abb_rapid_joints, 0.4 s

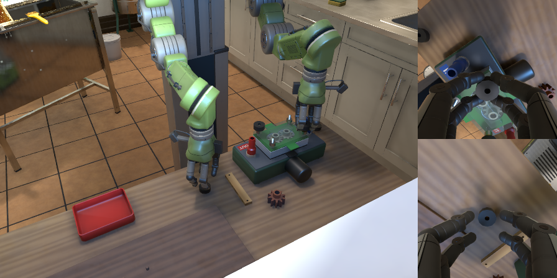R joints 8 -15 69 45 138 122 -4, 499 -259 915, 0 0 -100, -69 73 0, 35, tips 18 -25 146, 18 25 146, -18 25 146, -18 -25 146. L joints -18 6 45 66 68 -157 -128, 520 59 994, 0 0 -100, 83 -55 0, 8, tips 19 11 145, 18 -12 146, -18 -11 145, -18 12 145. Torso joints 803. Base. Camera 1087 -517 1548, -71 34 -61, 45 89 -3
T_ROB_R: MoveAbsJ [8.2,-14.9,68.7,45.0,137.7,122.3,-3.9], vmax, fine, tool0;
T_ROB_R: g_MoveTo 34.5;
T_ROB_R: Set_thumb [18.2,-25.4,146.3];
T_ROB_R: Set_index [18.4,25.1,146.5];
T_ROB_R: Set_middle [-18.4,25.2,146.4];
T_ROB_R: Set_ring [-18.4,-25.4,146.2];
T_ROB_L: MoveAbsJ [-17.5,5.7,45.0,65.9,68.2,-157.4,-127.8], vmax, fine, tool0;
T_ROB_L: g_MoveTo 7.6;
T_ROB_L: Set_thumb [18.7,11.4,145.1];
T_ROB_L: Set_index [18.4,-12.2,145.6];
T_ROB_L: Set_middle [-18.4,-11.2,145.4];
T_ROB_L: Set_ring [-18.4,11.8,145.5];
Set_torso [802.7];
Set_base [0.0,0.0,0.0];

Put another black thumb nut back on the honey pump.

T_ROB_R: MoveAbsJ [8.2,-14.8,68.7,44.9,137.7,122.3,-3.9], vmax, fine, tool0;
T_ROB_R: Set_thumb [18.4,-25.8,147.0];
T_ROB_R: Set_index [18.4,25.7,146.4];
T_ROB_R: Set_middle [-18.4,25.3,146.4];
T_ROB_R: Set_ring [-18.4,-25.6,146.1];
T_ROB_L: MoveAbsJ [-17.5,7.6,40.8,69.0,71.5,-161.3,-148.3], vmax, fine, tool0;
T_ROB_L: g_MoveTo 10.6;
T_ROB_L: Set_thumb [18.7,12.5,145.2];
T_ROB_L: Set_index [18.4,-14.5,145.6];
T_ROB_L: Set_middle [-18.4,-12.4,145.5];
T_ROB_L: Set_ring [-18.4,13.8,145.6];
